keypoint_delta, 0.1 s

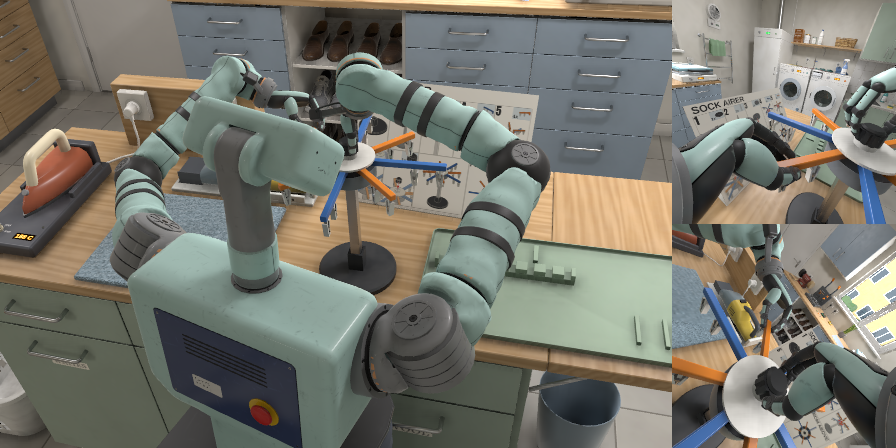R -15 669 1049, 1 100 0, -8 0 100, 27, tips 15 19 104, 18 61 105, 4 55 104. L -92 705 1162, 43 59 -68, -84 -1 -54, 10, tips 12 -26 105, 18 -49 105, 4 -49 106. Base. Camera 1879, -4 64 77, 100 7 0

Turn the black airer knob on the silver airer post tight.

R498501500497499514498499485t503509498i500495499m500498499 L500500500503500503496500498t501498499i500502499m500501500 B500500500
